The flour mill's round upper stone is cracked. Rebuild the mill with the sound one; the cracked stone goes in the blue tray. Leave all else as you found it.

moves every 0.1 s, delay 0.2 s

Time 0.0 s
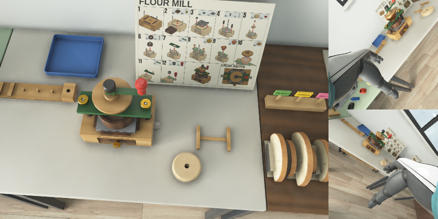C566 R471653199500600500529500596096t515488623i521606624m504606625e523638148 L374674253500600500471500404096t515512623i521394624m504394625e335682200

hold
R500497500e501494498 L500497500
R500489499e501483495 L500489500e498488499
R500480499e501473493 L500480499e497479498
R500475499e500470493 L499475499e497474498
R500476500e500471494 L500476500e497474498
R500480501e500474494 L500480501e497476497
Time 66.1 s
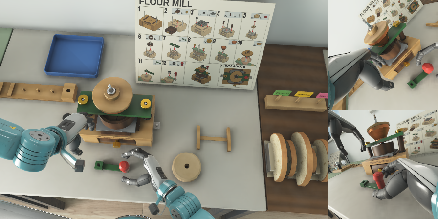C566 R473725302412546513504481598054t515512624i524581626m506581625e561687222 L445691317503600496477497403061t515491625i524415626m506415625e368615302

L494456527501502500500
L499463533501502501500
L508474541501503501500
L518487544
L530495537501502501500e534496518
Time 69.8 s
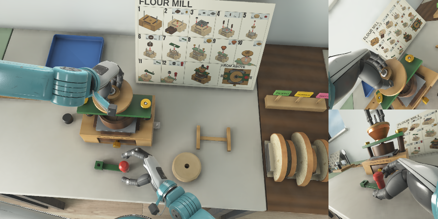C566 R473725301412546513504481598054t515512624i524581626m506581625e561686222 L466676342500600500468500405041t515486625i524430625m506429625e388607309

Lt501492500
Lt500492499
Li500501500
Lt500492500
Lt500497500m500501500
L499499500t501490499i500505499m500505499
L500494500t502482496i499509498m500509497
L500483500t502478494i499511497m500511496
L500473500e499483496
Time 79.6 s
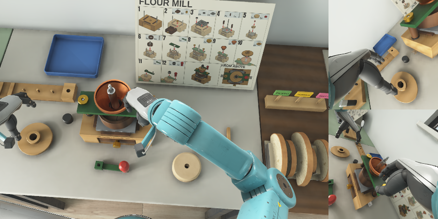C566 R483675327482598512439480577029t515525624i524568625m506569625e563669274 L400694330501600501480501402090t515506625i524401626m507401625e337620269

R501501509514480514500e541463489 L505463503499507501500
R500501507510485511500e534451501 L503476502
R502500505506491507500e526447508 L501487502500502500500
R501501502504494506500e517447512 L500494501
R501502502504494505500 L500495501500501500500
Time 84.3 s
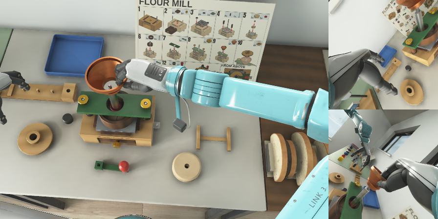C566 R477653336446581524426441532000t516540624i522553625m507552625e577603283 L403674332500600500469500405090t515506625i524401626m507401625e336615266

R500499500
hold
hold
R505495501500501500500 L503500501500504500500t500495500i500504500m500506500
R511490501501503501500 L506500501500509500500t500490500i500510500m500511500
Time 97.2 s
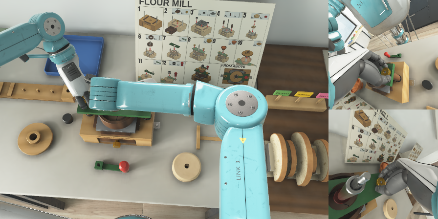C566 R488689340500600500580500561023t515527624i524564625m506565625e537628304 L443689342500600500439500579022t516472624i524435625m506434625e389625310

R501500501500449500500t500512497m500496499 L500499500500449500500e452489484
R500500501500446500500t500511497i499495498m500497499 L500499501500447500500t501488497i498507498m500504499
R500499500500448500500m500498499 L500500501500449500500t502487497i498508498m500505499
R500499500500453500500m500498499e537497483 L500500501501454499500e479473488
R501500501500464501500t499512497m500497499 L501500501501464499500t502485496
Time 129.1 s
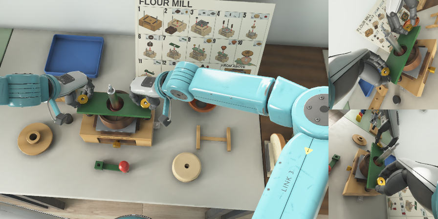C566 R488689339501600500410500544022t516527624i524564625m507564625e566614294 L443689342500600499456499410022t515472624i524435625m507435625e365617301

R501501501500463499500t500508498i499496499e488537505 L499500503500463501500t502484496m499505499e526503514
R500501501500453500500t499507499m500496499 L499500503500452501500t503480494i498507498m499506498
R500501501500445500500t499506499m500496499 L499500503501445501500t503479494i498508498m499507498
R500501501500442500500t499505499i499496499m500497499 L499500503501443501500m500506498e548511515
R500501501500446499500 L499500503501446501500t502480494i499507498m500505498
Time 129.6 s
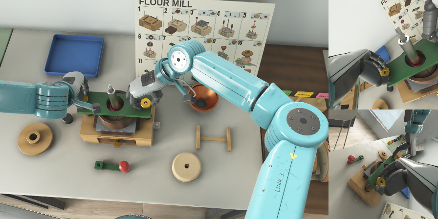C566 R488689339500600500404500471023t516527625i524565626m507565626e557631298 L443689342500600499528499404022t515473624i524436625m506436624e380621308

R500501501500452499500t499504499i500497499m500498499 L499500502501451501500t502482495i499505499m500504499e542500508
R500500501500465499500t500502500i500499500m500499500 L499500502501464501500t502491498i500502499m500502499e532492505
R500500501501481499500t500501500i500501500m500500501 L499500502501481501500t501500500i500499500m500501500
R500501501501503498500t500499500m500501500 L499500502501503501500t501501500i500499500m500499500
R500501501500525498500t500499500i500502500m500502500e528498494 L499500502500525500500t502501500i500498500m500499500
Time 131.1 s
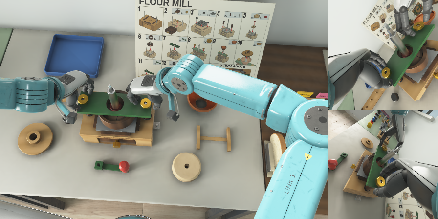C566 R489689340501600500412501548042t515518625i524575625m507575625e568619293 L443689343499600500451499413043t515482624i524425626m506425625e367611302

R499500500500531501500 L500500500499531499500
R500500501500530501500 L500499501500529499500
R500500501500528500500e494508504 L500499502501526500500e500503499
R500499501501526500500 L500499502501525500500e492524500
R499500500501524500500 L499501500500525500500e489535499
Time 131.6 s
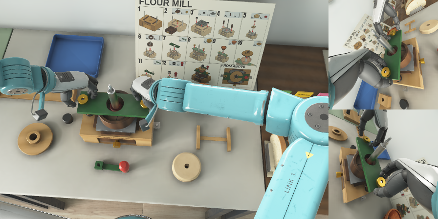C566 R489689340500600500450500586042t515518625i524575625m507575625e566620293 L443689343499600500414499450042t515482625i524425626m506425625e368605301

R499500500500525500500 L500501499499526500500e492537499
R500500500500533500500e478504512 L500500499500534500500e502542503
R500501500500543500500 L499501500500543500500
R499500501500551500500e462510517 L499500500500551499500
R500500500500555500500t500502499 L501500500500555500500t500499500i500502500
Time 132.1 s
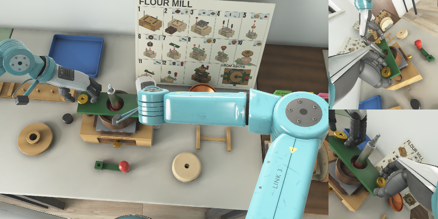C566 R488689340500600500504500600042t515518625i524575625m507575625e557623298 L443689343499600500400499504042t515482625i524425626m506425625e367624302

R500500500500553499500t500506499i500495500m500494500e454511514 L502500500500554500500t500494500i500506500m501505501
R500501499500548499500t500506500i500490501m500490501 L501500500500549500500i500506500m501510501
R500500499500534499500m500494500e471503506 L500500500500534501500t500494499i500507499m500510500
R500500499500516500500t500503500i500496500m500495500 L500500500500516501500t500495500i500506500
Rt500504500i500498500m500497500 Lt500496500m500500499
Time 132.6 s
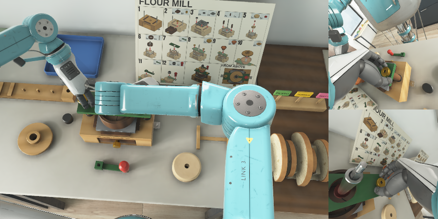C566 R488689340500600500578500563029t515523624i524567626m507568626e537628304 L443689343501600499437501578030t515477625i524431626m507432626e388629310

Rt500504500 Lt500497500i499500500
Rt500501500i500499500m500499500 Lt500494498i499505498m500505498
R500501500500496500500t501517495i499491497m499492496 L499500501501496501500t501483495i498511497m499511497
R500501500500481500500t503529489i498484494m499486493 L499500501501481501500t503474490i498517495m499516494
R500500501500464500500i498486495m499487494 L499500501501465501500t504470488i498518494m499517493e463497490
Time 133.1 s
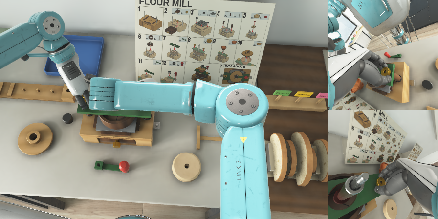C566 R488689339500600501579500561024t516526624i524565626m507565625e537628304 L443689343500600499439501579023t515472624i524433625m506433625e389629310

R500500501500452499500t502526491i498486496 L499500501500452500500t504472488
R500500501500447499500t501525492i498487496m500488496e542485487 L499500501500446500500t504474490i498516495m500514494e450491481
R500500501500448500500t501524492m500489496 L499500501500447500500t503478492i497514496m500512496
R500500501499450500500t500519494i499490497m500492497 L499500501501450500500t503482495i497512497m500509497e470477486
R500500500500456500500t499514496i499493498m500494498 L499500501501456499500t502487496i498509497m500507498
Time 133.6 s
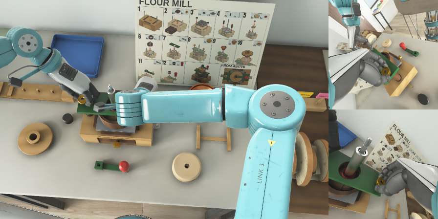C566 R488689340501600501511499599021t516527624i524564625m506563625e555622299 L443689343498600499401498512021t515470623i525434625m506436625e369626303

R500500500500464501500t499510498i499495499m500496499e522491487 L499500501501464499500t501491498i498507498m500504499e489474494
R500500500499469501500t498506498i499496499m500498499 L500500501500468499500t500495498i499505498m500502499
R500500500499470500500t498505499i499497499m500498499 L500500500500470499500t500495499i499505499e503476500
R500501500500470500500t498504499e505485496 L500501500500470500500t500491498i499506499m500503499
R500501500500470500500t499508499i499495499m500496499 L500500500500470500500t501483495i498509498m500506498
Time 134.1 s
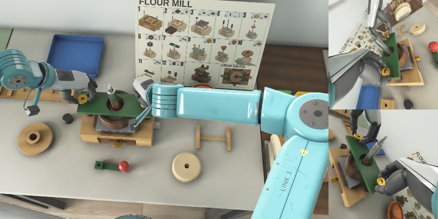C566 R488689339501600500448500585023t515527624i524565625m506565625e566617294 L443689343499600499415499448023t516473624i524434625m506436625e364613300

R501500500499470500500t500514496i499492498m500493498 L500500500500470500500t502475491i498513496m500510496
R501500501499470500500t501521494i498489497m500490497 L500500501501470500500t502477492m500509496
R500500501500470500500t501518495 L501500501501470500500i498513496m500509497
R500500501501470500500t501516495i498490497m500492497e503529500 L501500501501470499500t502480494
R500500501500470500500t500514496i499492498m500494498e500539501 L501500502500470499500t503481494i498511497m500507497
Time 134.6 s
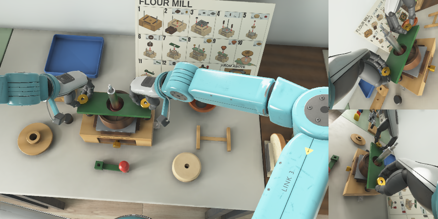C566 R488689339501600500411501546022t516527624i524564625m506564625e566613294 L443689342499600500453499412021t514472624i524435625m506437624e365616301

R500500501500466500500t499510498i499494499m500496499e493542503 L501500502500466500500t503485496i498508498m500505498
R501501501500456500500t499508498i499495499m500497499 L501500502500456501500t503488497i499506499m500503499e533505516
R501501501500447500500t499506499i499496499m500498499 L501500502500447501500t503491498i499504499m500501500
R500501501500443500500t499504499i499496499m500498499 L501500502500443500500t503492498i499503499e548509516
R500501501500444500500t499503499i500497499m500498499 L501500502500445500500t503493499m501500500
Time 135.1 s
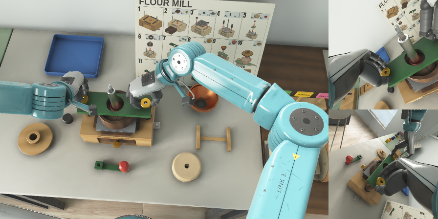C566 R488689339500600500403500477023t516527624i524565626m507565625e558630297 L443689342500600499523499403022t513474624i524436625m506438625e379620308

R500501501500450499500t499503499 L501500502500450501500t504491499m500501500e540508508
R500500501500460499500t499502500i500498500m500499500 L501500501500460501500t503494499i500501500e535499506
R500500501501476498500t500501500i499500500m500500501 L501501501500476501500t501498500i501500500m500501500e522492503
R501501501501496498500t501500500i499501500m500501500 L501501502500496501500t501500500i500499500m500500499e508487501
R501501501501519498500t500499500i500502500m500502500e522497496 L500500502500519500500t500501500i500498500m500499500e491484499
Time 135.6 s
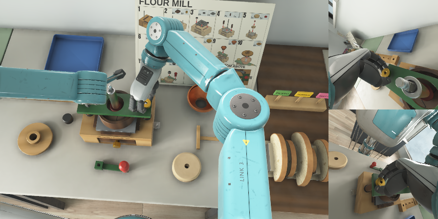C566 R488689339499600500446499416024t516525625i524565626m507565626e535631304 L443689342500600500584500446024t513476624i524437625m506437625e397621312

R501501501500538499500t500498500i500502500m500503500 L500500501499538500500t501501499i500497500m500498499
R501500501500550500500t500497500i500503500m500503500 L500501500499550500500t500502499i500496500m500497500
R500500501501556500500t500493500i500509500m500508500e557496479 L499501499499556500500t500506499i500491500m500490500
R500499500501558500500i500508499m500509499 L499500499499558499500t501506500m500490501
R500499500501554501500t499496500m500506500e539478482 L500500499499555499500t502504500i500494500
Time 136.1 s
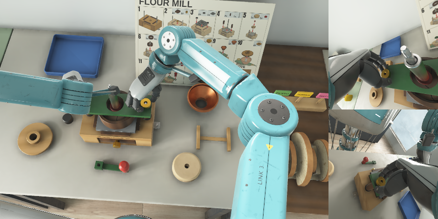C566 R488689340501600500406502466033t516522625i524570626m507570626e555630298 L443689343499600500534500406033t513480624i524431625m506433625e384615309

R500499500500546502500i500501500 L500500499500546500500t502499500i500497500
R500499500500538502500 L500500499500538500500
R500500499500534501500e506475496 L500500500499535499500e482492490
R499500499500532500500 L500500500499533499500t500499501
R499499499500531501500e497482501 L500500500499532499500
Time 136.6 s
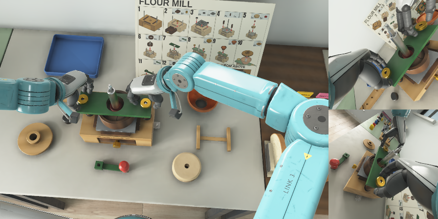C566 R489689340501600500410501544042t515518625i524575626m507576626e567619293 L443689343499600500455499411042t515482624i524425625m506425625e368612302

R499500499500531501500 L499501500499531500500
R500500500500531500500 L500500500500530500500
R500500501501529500500 L500499501500527499500
R500500501501526500500 L500499502501525499500e496510500
R499499501501525501500 L500500501500524500500e492528500
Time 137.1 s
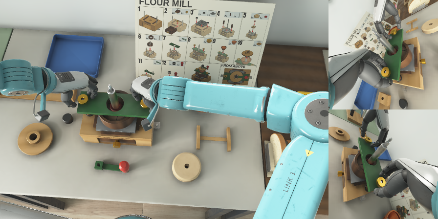C566 R488689339501600500446500584042t515518625i524575626m507576626e566617294 L443689343499600499415499447042t515482625i524425625m506425625e367605301

R499499500500524500500 L500501499500525500500e492537500
R500500500500530500500 L500500499500531500500e497542501
R500501500500540500500 L499500500500540500500e510544506
R500501500500548500500 L499500500499548500500
R500500501500553500500e457510517 L500500500500553500500
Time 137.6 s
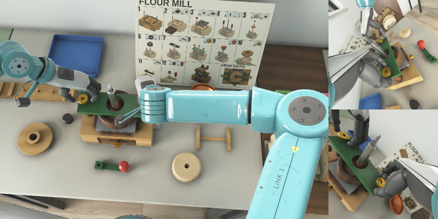C566 R488689340500600500498500600042t515518625i524575626m507576626e558621298 L443689343499600500400499497042t515482625i524425625m506425625e366623301

R500501500500554500500t500505500i500495500m500495500 L501500500500555500500t500495500i500503501m500504500
R500500499500550499500t500506500i500493500m500490500 L501500500500551500500t500494500i500508501m500505500
R500500499500540499500t500506500m500494500 L501500500500541500500t500494500i500510500m500505500
R499500499500523499500t500505500i500494500m500494500e482504503 L500500500500523501500t500494500i500507500m500505500
Rt500504500 Lt500495500i500502500m500505500
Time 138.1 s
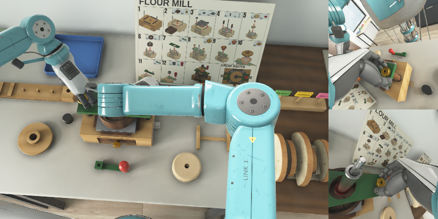C566 R488689340500600501576500566030t515523625i524569626m507568626e538627304 L443689343501600499435501576031t515477625i524431626m506430625e387630310

Rt500505500 L499500501501501501500t500494498i499505499m500503499
R500501500t501509498i499495499m500495498 Lt502483495i498511497m500507497
Rt502521493i498489496m499489495 Lt502482494i498512496m500508496
Rt502524491i498487495m499488494 Lt502480493i498513496m500510496
R500500500500495500500t501516495i499492497m499492497 L500500501500495500500t502478492i498515496m499511496
R500500501499480500500 L500500501501479501500t503477491i498515495e478498495
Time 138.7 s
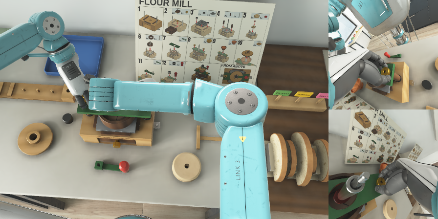C566 R488689339501600501580499560022t516528624i523564625m506565625e536627304 L443689343500600499440501580022t515470624i524433626m506433625e390630310

R501500501499463500500t501519494i499490497m500491497 L500500501501463501500
R501500500500452500500t501520493 L500500501501451500500t502480493e451495484
R501500500500447500500 L500500501500446500500t502481493i498514496m500510496
R500500501500448500500t501520494e543487484 L500500502500447500500t501482494i498513497m500508497e459486482
R500500501500451501500t500519494i498491497 L500500502501450499500t501484494i498512496m500507497e470477486
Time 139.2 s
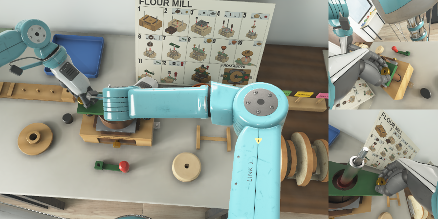C566 R488689339501600500536499593022t516528624i524564625m506565625e551623301 L443689342499600500407499537021t516470623i524433625m505434624e372628304

R501500501500457501500 L500500502501457499500t501484495i498511497m500506498
R501500501500463500500 L500500502501463499500t500485495i498510497m500505498
R501500501499467500500t500518495i499491498m500492497 L500500502501467499500t501482494i498511497m500506498e496477497
R500500501499469500500e509486494 L500500502501468499500t501480494i497512497m500507498
R501500501499470500500t500517495e503481497 L500500502500469500500t501477492i497515496m500510497
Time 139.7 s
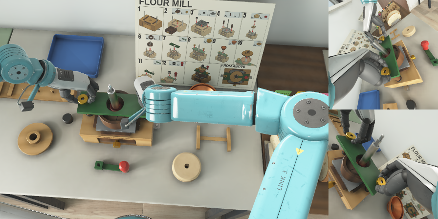C566 R488689339501600501460500591022t516528624i523564625m506565625e565618294 L443689342499600499408499461022t516471624i525434625m506435624e363617299

R501501501499471500500t500516495i499492497 L500500502500470500500
R501501501500471500500t500514496i499493497m500493497 L500500502500470500500t501478493i498514496m500508497
R501500501500471500500t500512497i499494498 L500500502501470500500t500480494i498512497m500506498e505505504
R500500502500471500500t500514496i498492498m500492497e500513501 L500500503501470500500t500483495i498510497m500505498
R500500502499471500500t501519494i498490497m499490496e503531500 L500500503501470500500t500486496i498508498m500503499
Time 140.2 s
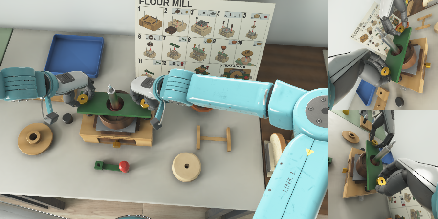C566 R488689339501600501418500558022t515528624i524565625m506566625e566612293 L443689342499600499441499419021t516471624i525435625m506436624e364617300

R500500502499470501500t501521493i498489497e501539500 L499500503501469500500t500489497i498506498m500502499
R500500502499464500500t501522493i498488497m499488496e490541504 L499500502501463500500t500490498i498505499m500501500
R500500502500454500500m500489496 L499500503500453500500t501491498
R500500501499446500500 L499500503500446500500t501487497
R500501501499443500500t500519494m500490496 L499501502501443501500t501488497e549512516
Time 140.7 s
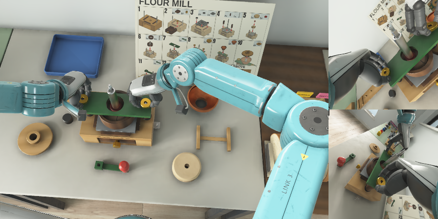C566 R488689339501600501400501502021t516528624i524565625m506565625e562629295 L443689342500600499497499400023t514473624i524435626m506435625e375620306

R499501501499446500500t499515495i498491497m500492497 L499501502501445501500
R499500501500451499500t499513497i499492498m500493498 L499500502501451501500t502489498i500504499m501500500e541502508
R499500501500463499500t499506499i499496499m500497499 L499500502500463501500t502494499i500502499m501500500e532492505
R500500501500479499500t500501500i500499500m500499500e473494506 L499500502500479501500t501500500i500499500m500501500e520489503
R500501501500501499500t500499500i500501500m500501500 L499500502501500501500t501501500m499499500e505486501
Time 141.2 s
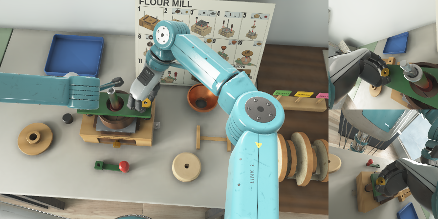C566 R488688339500600501438500421022t516528624i524565625m506565625e537631304 L443688342500600499578499437023t513474624i524436626m507435625e395622312

R500501501500523499500i500501500m500501500 L499500502501523500500t501501500i500498500m499498500e489484499
R500501500500541500500t500498500i500502500m500502500 L500501501500540500500t501501500i500497500m500497500
R500500500500552500500t500497500i500502500m500503500e556500482 L500501500500551500500t501501500i500496500m500497500
R500499500499557500500t500492500i499509499m500509499 L499500499500556500500t501506499i500490500m500492500
R500499499499558501500i499509499e549485478 L499499499500558499500t501506499
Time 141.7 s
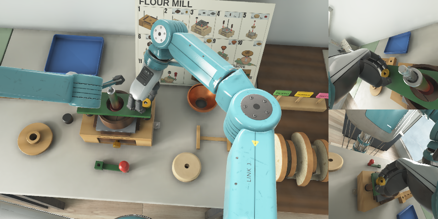C566 R488689340501600501418501442027t516526624i525568626m506568625e551631300 L443689343499600500557500418030t514478625i524434625m506433625e388616310

R499500499500553501500m501505500 L499500499499554499500i500494500
R499499499500544502500t499498500i500501500e523475488 L500499500500545499500t501501500
R499499499500537502500 L500500499500537499500t500499501
R500500500500534501500 L500500499500534499500
R500500499500532501500e500476499 L500500499499533500500m500499500
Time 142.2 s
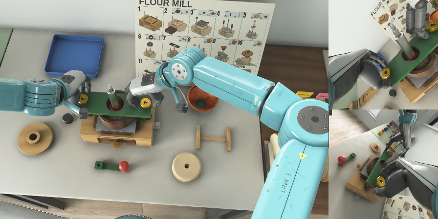C566 R488689340501600501404501529042t515519624i524576625m507575625e567620293 L443689343499600500471500404044t515484624i524425625m506425625e369612303

R500500499500531501500 L500500500499532500500t500499500
R500500499500531500500 L501500500500531499500
R500500500500531500500 L500500500500530499500
R499499501500529501500 L500499501500528500500
R499500501500527501500 L500499502501526500500e497514500
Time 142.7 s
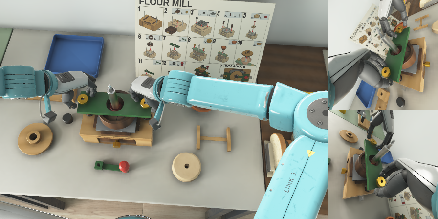C566 R488689339501600500435501576042t515518624i524575625m507575625e567616293 L443689342499600499423499436042t515482625i524425625m506424625e366607300

R500500501501526500500 L500500500500525500500e492532500
R500500501501526500500 L499501500499527500500e494537500
R499500500500534500500 L500501500500535500500e501543502
R500500500499544500500e468505516 L500500500500544499500e514542507
R500500500500551500500 L499501499500551500500
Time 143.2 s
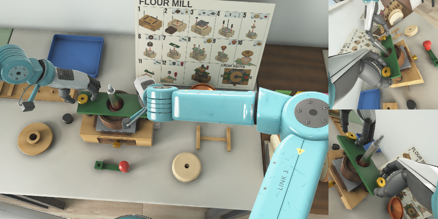C566 R488688340500600501480499598042t515518624i524575625m507575625e560620297 L443689343499600499402499480042t515482625i524425625m506424625e365621301

R500500501500554499500t500501500 L500500500500555500500t500499500i500501500
R500501500500553499500t500506500i500494500m500494500e454513514 L501500500500553500500t500493500i500506500m500505500
R500501499500548500500t500510500i500489500m500490500 L502500500500548500500t500489500i500510500m500511501
R499500499500534500500t501512498i499495499m499495498 L501500500500534501500t500493499i500503500m500503500
Rt500501500i500499500m500499500 L500499500500516501500t502478494i499511498m500510497
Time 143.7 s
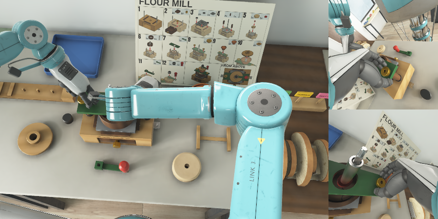C566 R488688340500600501565500576036t515521624i524573625m507572625e540626304 L443689343501600499424501565036t515479625i524428625m506427625e385630309

R500500500500504499500t501497500i500498500m500497500 Lt504466486i498517494m500515493
Rt502515496i499492498m500492498 L500500501501501501500t505460480i497522492m499520491
Rt504533488i498483495m499484494
Rt505544479i497479492m499480490 Lt504462481i496523492m499520492
R501500500500496500500t505541480 L500500500500496500500t504466484i497521493m500517493
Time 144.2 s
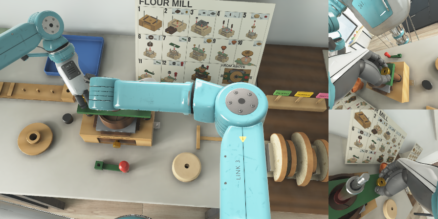C566 R488689340500600501580499560023t515527624i523565624m506566624e536627304 L443689343500600499440501580020t516468623i524433625m506433624e390630310

R502500500500481500500t504540480i497480493m499479490 L500500500500481501500t503470487i498518494m501515494e480496496
R502500500500465500500t503537482i498482493m498480491e528487495 L500500501501464501500t502475490i498515495m501512495
R502500500499452500500t501532486i498485495m499484494 L500500501501452500500t501481493i498512497m500509497
R502500500499446500500t500526491i498489497m500488496 L500500501500447500500t501485496i498509498m500507498
R502500501500447500500t498519494i498493498m501491497e543488484 L500500501500447500500t501488496i498508498m500506498e458489481
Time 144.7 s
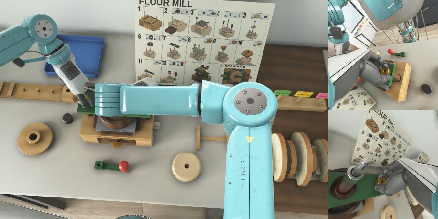C566 R488689340500600501556500583019t517529624i524563624m505565624e546624302 L443689343499600500417499556021t515469623i525433625m506433624e377629306

R502500501500450500500t497513496i499495499m500493498 L500501502501450500500t501490497i498507498m500505498e467478484
R502500501500456500500t497509497i499497499m500496498 L500501502501456499500m500505499
R502500501500463500500t497507498i499499500m500497499 L500500502501463499500t501487496i498508498
R502501501500467500500m500496499e517491490 L500500502500467499500t501478493i498512497m500509497e496475496
R501501502500468500500t498513497i499495499m500493498 L500501502500468499500t501475491i498513496m500510496
